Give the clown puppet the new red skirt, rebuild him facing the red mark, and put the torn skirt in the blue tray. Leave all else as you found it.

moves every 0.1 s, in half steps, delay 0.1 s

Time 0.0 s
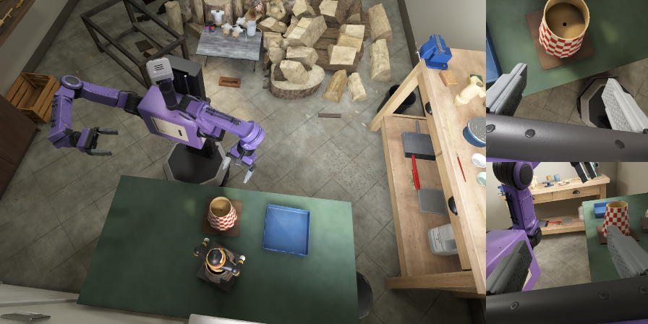C563 R370743392600507498498497400094e294752474 L499748361474590465415496553094e449724427

hold
R500498500 L500498500
R500490500e500492500 L500490500e500492500
R500480500e500480500 L500480500e500480500
R500468500e500468500 L500468500e500468500
R500460500e500458500 L500460502e500458500
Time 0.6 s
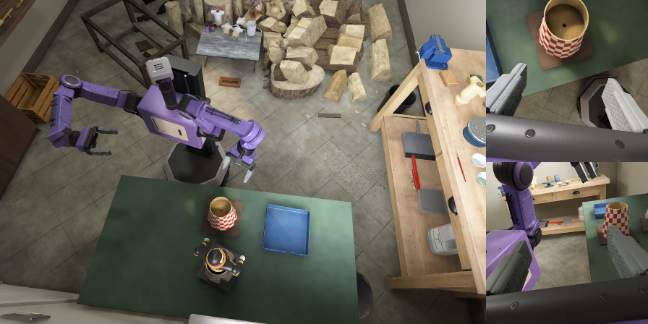C563 R370740392600507498498497400094e294750474 L499745361474590465415496553094e449722427

R500450500e500452500 L500450500e502452501
R500440500e502446500 L500440500e505446503
R500436502e502444500 L500436500e507444502
R500440502e502444500 L500440502e504444501
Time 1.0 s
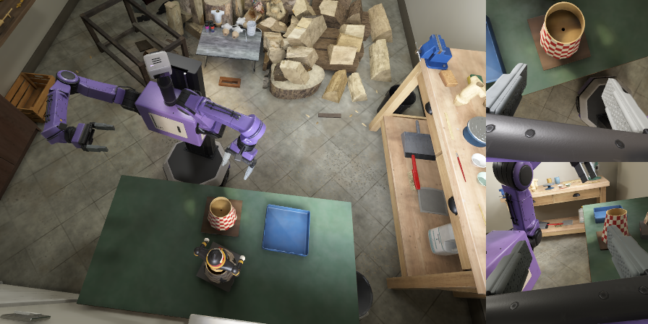C563 R370731392600507498498497400094e294741474 L499736361474590466415496553094e450713427

R500444502e500446500 L500444500e500446500
R500448500e500446500 L500446500e500446500
R500446500e500446500 L500446500e500446500
R500446500e500446500 L500446500e500446500
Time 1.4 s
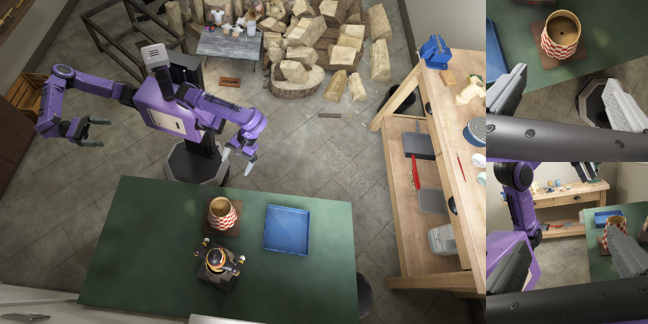C563 R370723392600507498498497400094e294734474 L499728361474590465415496553094e450706427

R500446500e500446500 L500448500e500446500
R500446500e500446500 L500446500e500446500
R500448500e500446500 L500448500e500446500
R500448500e500448500 L500448500e500446498
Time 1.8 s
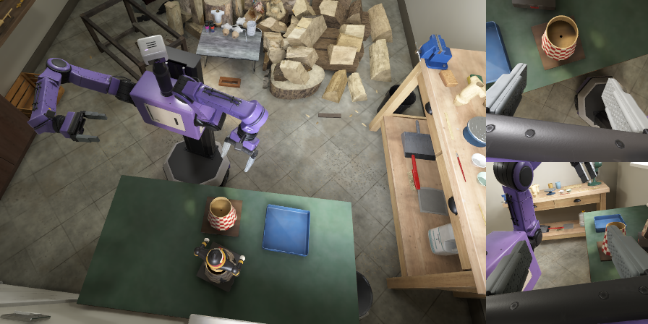C563 R370713392600507498498497400094e294723474 L499717361474590465415496553094e450695427

R500446500e500446500 L500446500e500446500
R500446500e500448500 L500446500e500446498
R500446500e500446500 L500444500e500446500
R500448500e500446500 L500448500e500446500
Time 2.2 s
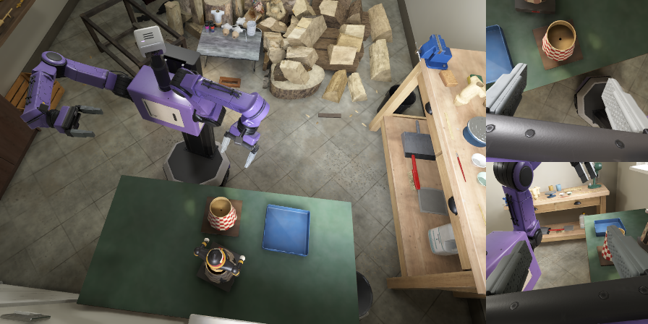C563 R370705392600507498498497400094e294716474 L499710361474590465415496553094e450688427

R500446500e500446500 L500446500e500446500
R500446500e500446500 L500446500e500446500
R502446500e500446500 L500446500e500446500
R500448500e500446500 L500448500e500446500
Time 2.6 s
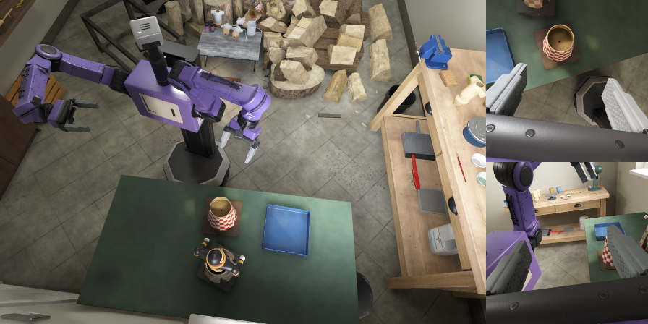C563 R370696392600507498498497400094e294707474 L499701361474590465415496553094e450679427

R500446500e500446500 L500448500e500446500
R500446500e500448500 L500446502e500446500
R500444502e500448500 L500446502e500446500
R500448502e500448500 L500446502e500448498
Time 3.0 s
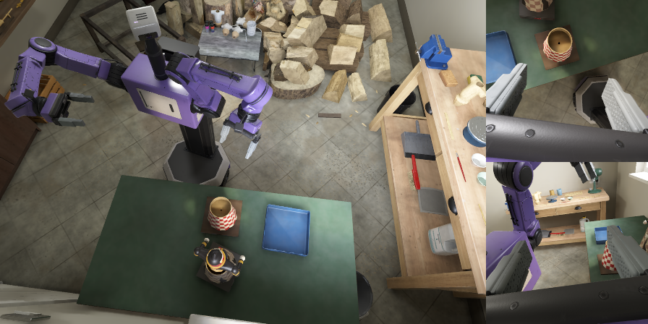C563 R370687392600507498498497400094e294698474 L499692361473590466415495553094e450670427

R500448500e500448500 L500448500e500448500
R500452500e500448500 L500452500e498448499
R500458500e498450500 L500458500e495450497
R500468500e498460500 L500468500e493460496
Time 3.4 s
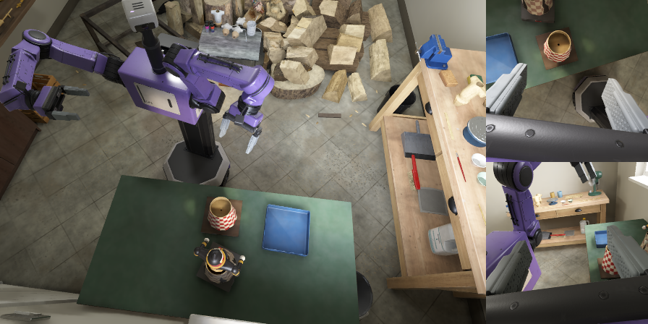C563 R370678392600507498498497400094e294690474 L499683361474590465415496553094e450661427

R500480500e498474500 L500480500e495474497
hold
hold
hold
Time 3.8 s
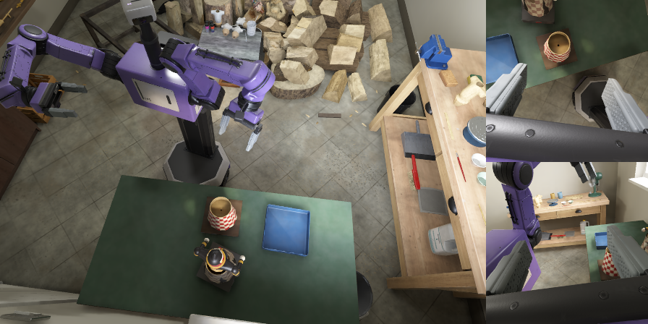C563 R370675392600507498498497400094e294684474 L499680361474590465415496553094e449656427

hold
B500500504
B500500512
B500500524
B500500535
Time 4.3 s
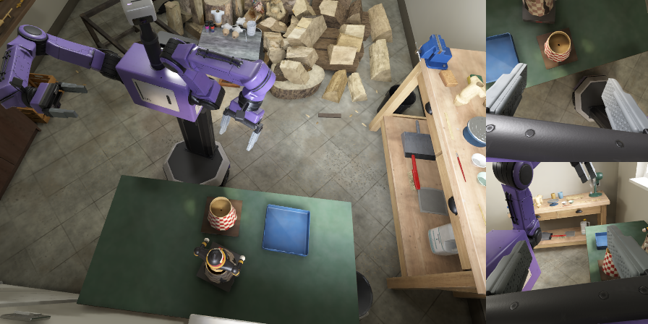C563 R370675392600507499499497400094e294684473 L500680362474590465415496552094e449656427

R504500499 L504500501 B500500545
B500500553
R504500499 L504500501 B500500561
L502500501 B500500568
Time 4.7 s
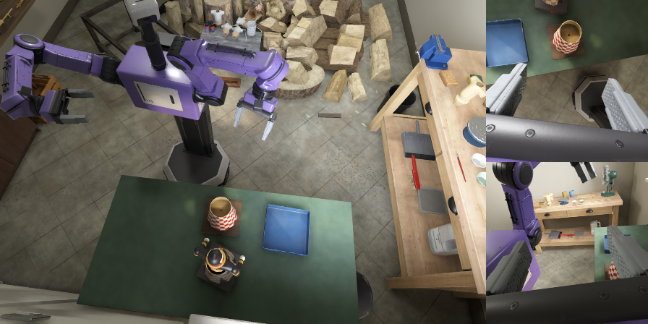C563 R383675386599507512512497401094e297684453 L516680374479590462409496540094e457656433

B500500575
L502500501 B500500580
B500500584
R502498501 B500500587
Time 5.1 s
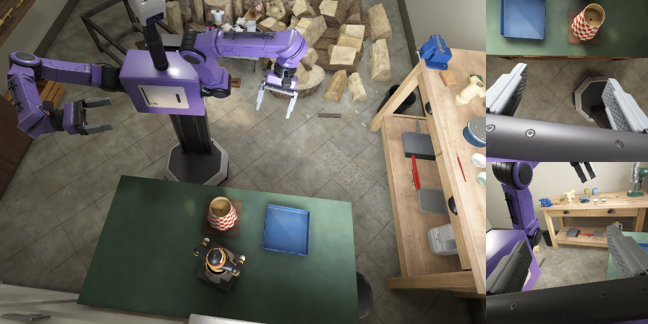C563 R403675380594507533533497406094e305684427 L535680397487590458402496520094e466656442

L500498502 B500500589
B500500589
B500500588
B500500585
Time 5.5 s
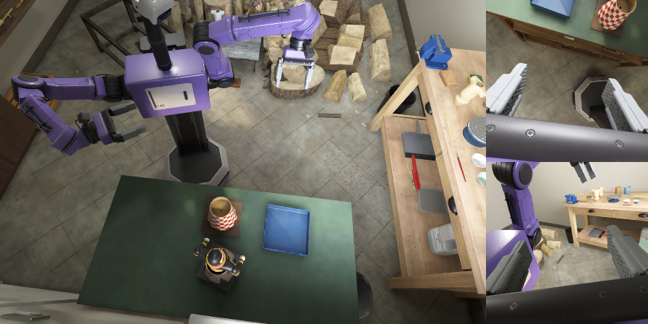C563 R425675379585507552552497415094e317684407 L550680424496590457400496499094e472656451

B500500582
B500500576
B500500570
B500500563
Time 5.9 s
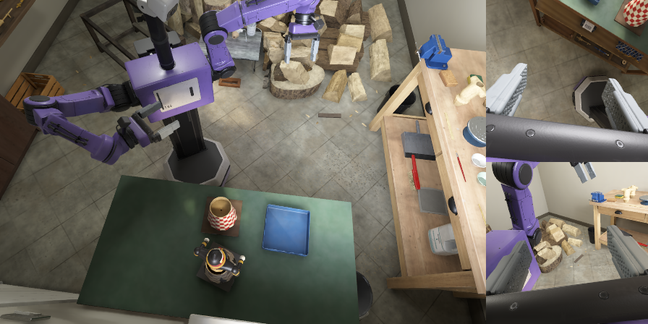C563 R450675384569507572572497431094e340684382 L560680458507590457404495474094e478656467

R498500499 B500500556
L498500499 B500500547
R498500499 B500500537
L499500496 B500500526
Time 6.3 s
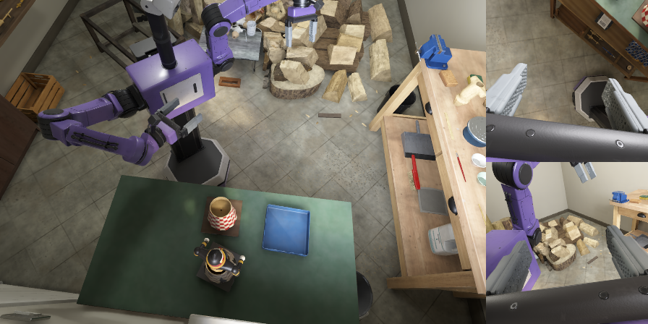C563 R462675389559507580581497441094e351684374 L562680478513590458408495461094e479656474

B500500516
R496500499 L499498496 B502500506
B511500501
B525500499
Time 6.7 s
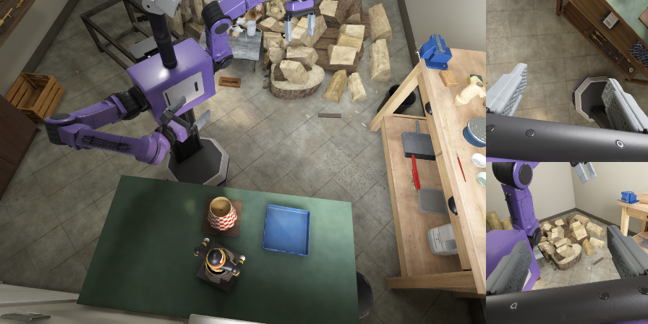C563 R467675391555507583584497445094e358684369 L561680485515590459410495456094e480656476

B541500499
B553500499
B561500499
B562500500
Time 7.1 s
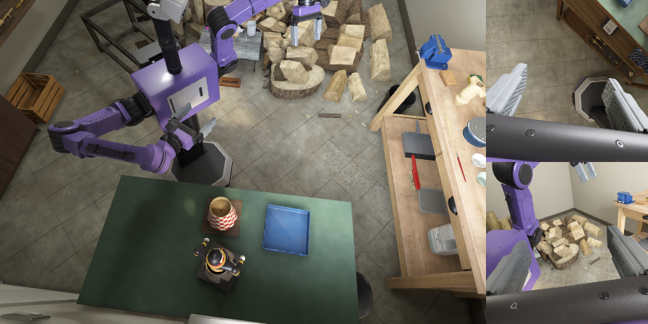C563 R474675381555507583583497445094e365684359 L569679475516590459410496456094e488656466

L500500500 B557500500
L495498505 B547500500
R494496508 B533500500
B517500499
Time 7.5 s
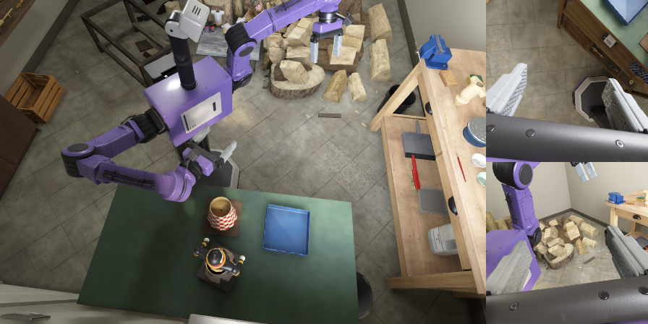C563 R491676360555507583584498445094e382684339 L586680454515590460410495457094e504656446

B504500492
B499500476
L493496506 B499500457
B500500442
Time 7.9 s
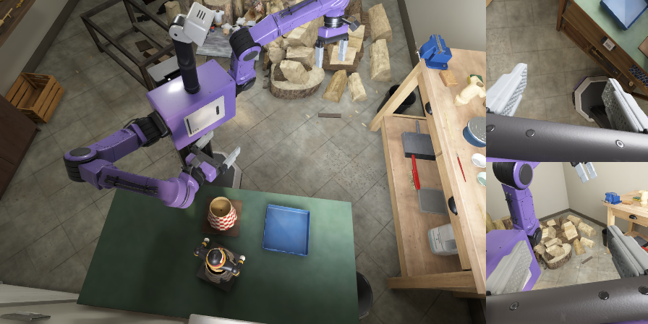C563 R491675359557507582582497443094e380684340 L588680450514590459409495459094e505656444

R500502490 L501500487 B500500436
R500502492 B500500439
B500500450
B500500468
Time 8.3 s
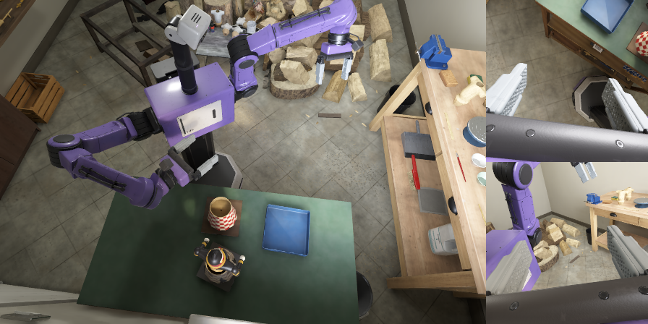C563 R473675351571507570570498429094e360684355 L585680422507590457403496476094e503656432

L502500508
R507500502 L505502505
hold
hold
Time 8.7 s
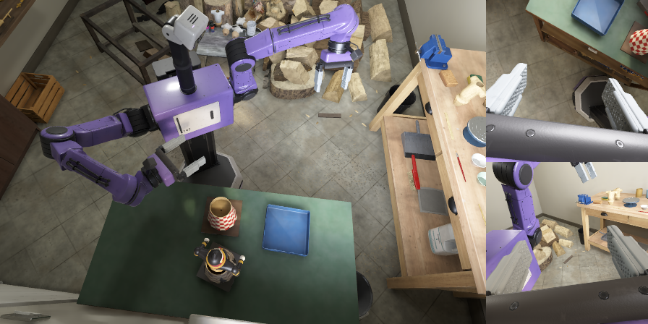C563 R469675351574507567568497426094e358684357 L584680418505590457402496480094e503656430

hold
hold
hold
L504504493500502500500
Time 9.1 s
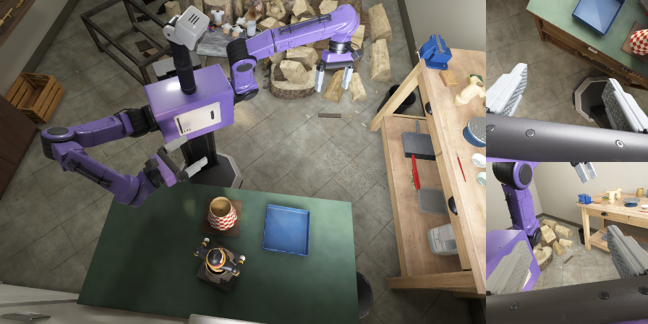C563 R469675351573507568568497427094e358684357 L584680418505590457402496480094e503656431

L511510477500506498500
L519520452498510499500
L525530428497516497500e519504487
L531544401495522495500e527506483
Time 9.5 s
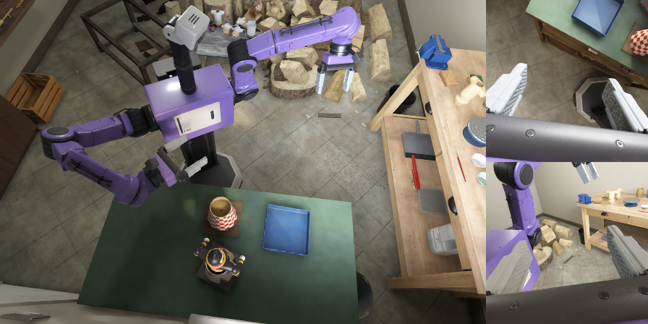C563 R470675351573507568568497427094e358684357 L586681415504590456402496482094e504656430

L534558380494528493500e530508478
L534572357490532492500e536514472
L529588336488536493500e541518467
L520602316483538492500e547522464
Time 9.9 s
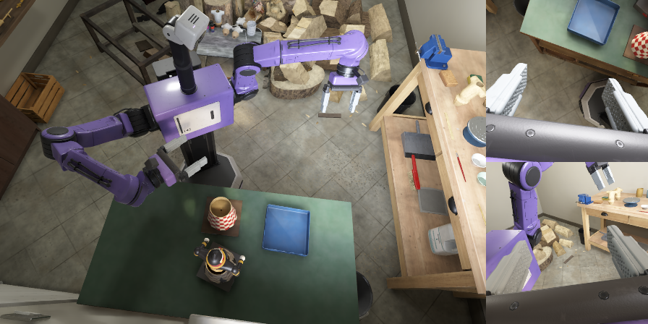C563 R470675351573507567568497426094e358684357 L592691393500588452400499499094e510658425

L506616301479540491500e550526461
L491628290475540492500e552530460
L472636282471540491500e555536457
L451640281467538492500e557540457
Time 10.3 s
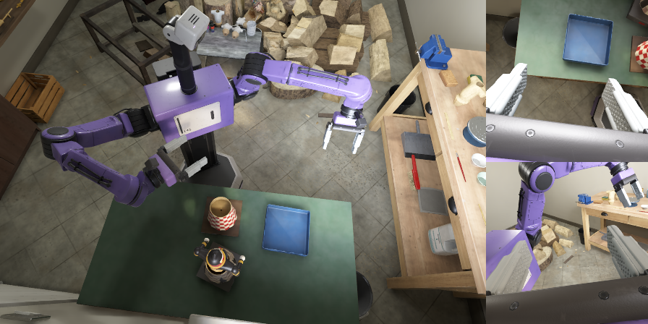C563 R470675351573507567568497426094e358684357 L593708365492583445402504519094e517662420

L431640282463534493500e558546459
L412634289461528493500e556550459
L398624299459520494500e556554461
L389608313457514494500e555556466
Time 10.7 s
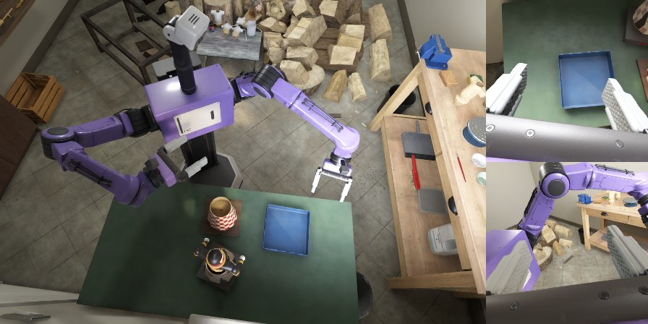C563 R470675351574507567568497426094e358684357 L581734325482571432409514539094e529672411

L387590328460506496500e554558470
L390572348462498497500e553560472
L398552367467488498500e552560477
L410536387473482499500e549560482
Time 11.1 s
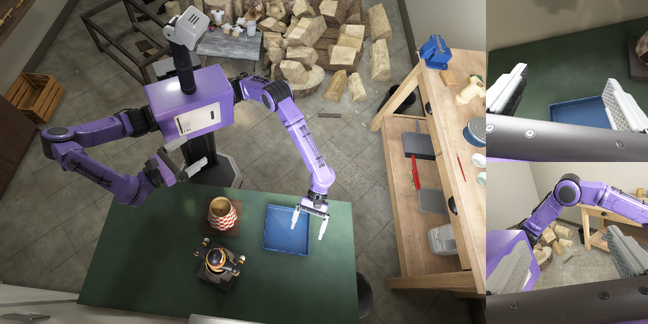C563 R470675351573507567568497426094e358684357 L563749296481555418411524538094e538682406

L425522405482476501500e550562487
L444510423488474503500e547562490
L461504442495472505500e546560495
L480498460501472506500e543558498
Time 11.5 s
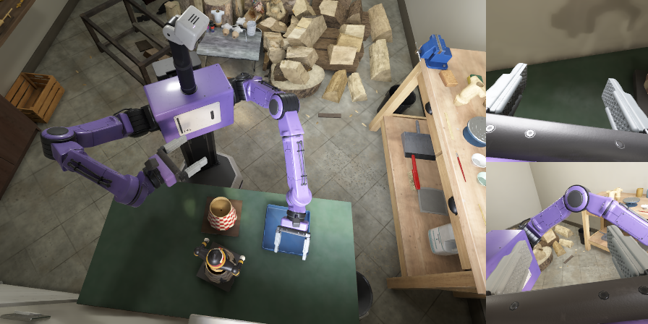C563 R470675351573507567568497426094e358684357 L551753282490546412407528525094e543689404

L492498475508474508500e539554500
L503496487513476511500e535552501
L512496497517478512500e532546502
L516498504520482514500e528542505
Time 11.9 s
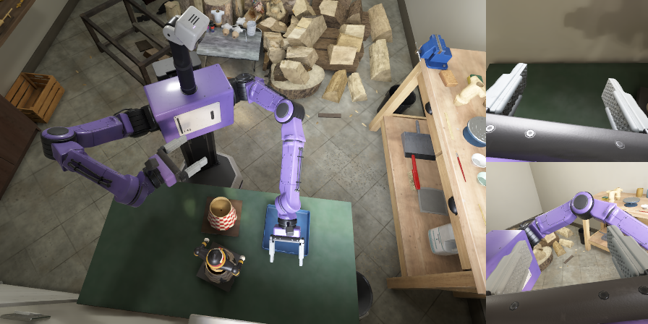C563 R470675351573507567568497426094e358684357 L549753276502548413403523511094e550698403

L517500512520486514500e526540506
L518500516518490514500e522534507
L517500518517492512500e518528508
L515498519515494511500e516522506
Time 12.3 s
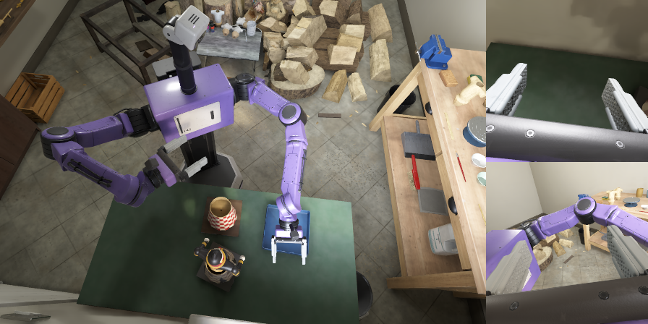C563 R470675351573507567568497426094e358684357 L552753278505559420401514504094e555706405

L513498517513496509500e514518507
L510500514510498508500e510514506
Le505508503
L503502503503500503500
